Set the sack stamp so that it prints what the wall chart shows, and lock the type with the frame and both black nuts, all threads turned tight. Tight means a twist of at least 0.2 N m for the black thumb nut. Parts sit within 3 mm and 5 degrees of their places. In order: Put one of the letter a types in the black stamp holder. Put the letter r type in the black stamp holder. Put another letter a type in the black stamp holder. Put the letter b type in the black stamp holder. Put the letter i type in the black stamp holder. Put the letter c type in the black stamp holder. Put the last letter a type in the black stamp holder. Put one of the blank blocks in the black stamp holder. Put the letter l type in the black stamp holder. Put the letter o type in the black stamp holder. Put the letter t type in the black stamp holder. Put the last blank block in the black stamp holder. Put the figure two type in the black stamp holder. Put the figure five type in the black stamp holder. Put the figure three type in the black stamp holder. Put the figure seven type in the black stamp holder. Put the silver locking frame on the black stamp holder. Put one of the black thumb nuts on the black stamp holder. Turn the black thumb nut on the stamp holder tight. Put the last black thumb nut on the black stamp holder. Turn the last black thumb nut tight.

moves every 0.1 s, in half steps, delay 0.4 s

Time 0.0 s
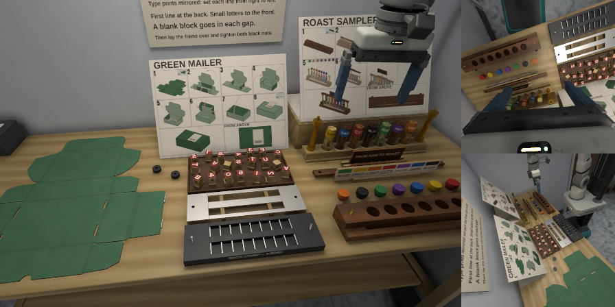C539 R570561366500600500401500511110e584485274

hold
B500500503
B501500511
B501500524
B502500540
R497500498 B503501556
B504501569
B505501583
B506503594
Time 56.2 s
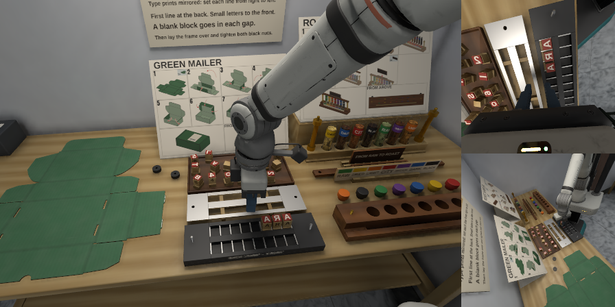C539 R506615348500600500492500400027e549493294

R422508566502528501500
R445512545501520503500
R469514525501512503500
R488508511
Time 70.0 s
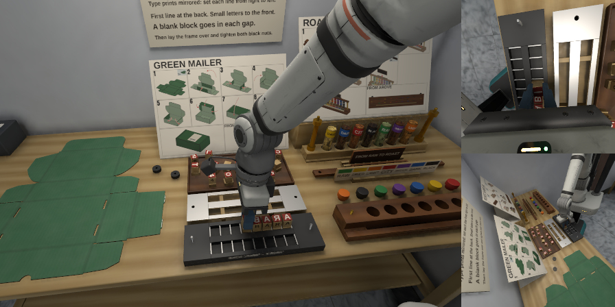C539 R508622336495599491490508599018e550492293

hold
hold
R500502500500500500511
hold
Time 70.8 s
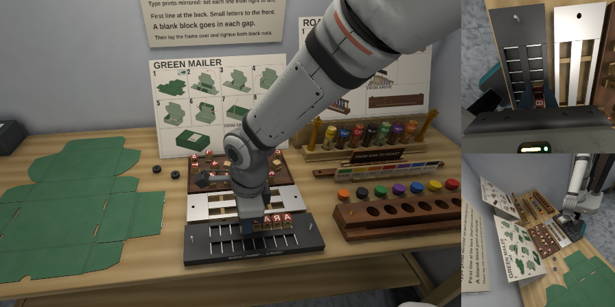C539 R508624335500600500490500599029e548492292

R500472500500500500497
R504460505
R507456514
R518468538500504500500
R530486566500506500500
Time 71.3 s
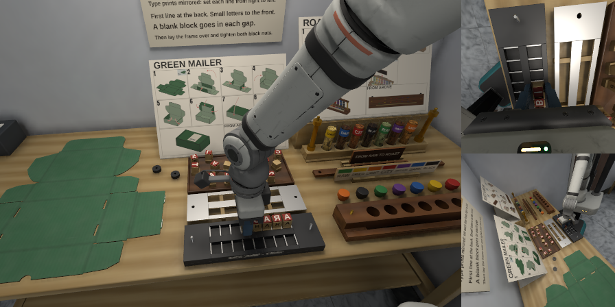C539 R508623335500600501490499599029e549491290

R540498594498508499500
R548500612498510499500
R553500622500512500500
R554498623502514501500
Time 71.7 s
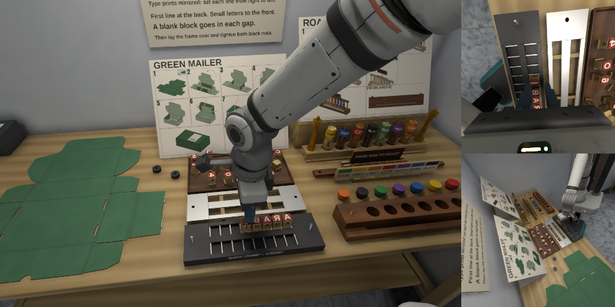C539 R510615341500600501492499600026e553490290

R554498623502514501500
R554500623503512499500
R552502617501510498500
R545504605501510498500
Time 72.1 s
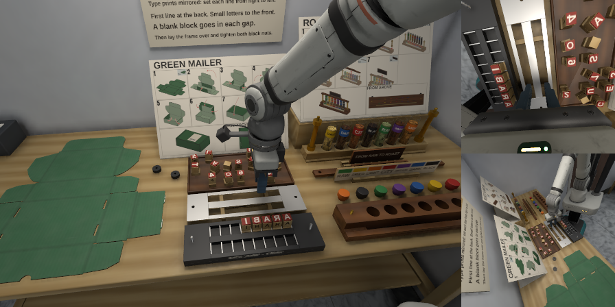C539 R520615364500600500499500600026e555496304

R533510580
R521516551502504501500
R510514524
hold
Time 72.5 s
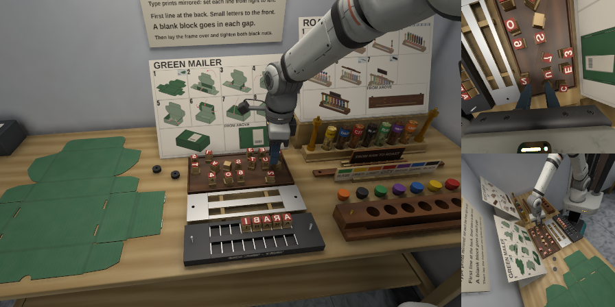C539 R532615389500600500508500600026e557504318

R501500503501500498500
hold
hold
hold
